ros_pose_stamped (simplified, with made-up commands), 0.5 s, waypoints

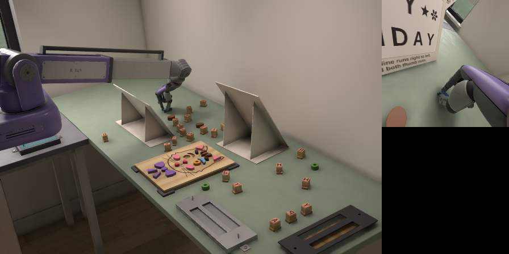R 679 323 19, 0 0 -100, -47 88 0, 0, tips 15 39 121, 17 59 122, 7 34 82, -8 30 73, -17 30 64. Base. Camera -87 -1640 883, 37 83 -42, 89 -45 -9
pose: {position: {x: 0.6792, y: 0.3233, z: 0.0195}, orientation: {x: 0.242, y: -0.970, z: 0.001, w: 0.000}}
gripper: {position: 0.0000}
thumb: {thumb_x: 0.0154, thumb_y: 0.0390, thumb_z: 0.1210}
index: {index_x: 0.0167, index_y: 0.0594, index_z: 0.1218}
middle: {middle_x: 0.0066, middle_y: 0.0344, middle_z: 0.0823}
ring: {ring_x: -0.0081, ring_y: 0.0300, ring_z: 0.0730}
little: {little_x: -0.0166, little_y: 0.0305, little_z: 0.0642}
base: {forward: 0.0000, left: 0.0000, turn_left: 0.000}

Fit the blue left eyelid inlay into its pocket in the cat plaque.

pose: {position: {x: 0.6791, y: 0.3223, z: 0.0301}, orientation: {x: 0.242, y: -0.970, z: 0.001, w: 0.000}}
thumb: {thumb_x: 0.0168, thumb_y: 0.0482, thumb_z: 0.1178}
index: {index_x: 0.0181, index_y: 0.0494, index_z: 0.1190}
middle: {middle_x: 0.0066, middle_y: 0.0323, middle_z: 0.0751}
ring: {ring_x: -0.0079, ring_y: 0.0280, ring_z: 0.0656}
little: {little_x: -0.0159, little_y: 0.0301, little_z: 0.0592}
base: {forward: 0.0000, left: 0.0001, turn_left: 0.000}
